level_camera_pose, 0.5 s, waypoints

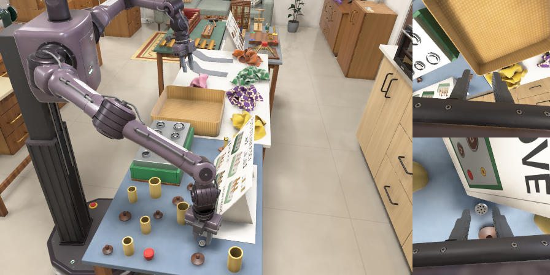R 13 902 684, 0 100 0, 92 1 -39, 36. L -67 630 1449, 20 96 -17, 65 0 76, 36. Base. Camera 937, 2 58 81, 100 -3 0
R503725421500600500592501461036 L483658612520596483565500576036 B500500500

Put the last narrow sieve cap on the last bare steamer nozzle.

R504729421500600500592500461036
